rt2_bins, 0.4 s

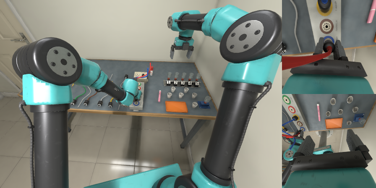R 638 -391 1158, 0 0 -100, -17 -98 0, 94. L 582 -94 899, 36 -21 -91, -51 -86 0, 31. Camera 48 -17 1502, 67 -14 -72, -21 -98 0

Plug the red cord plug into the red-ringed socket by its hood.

0 128 128 128 128 128 128 0 133 130 128 140 150 119 255
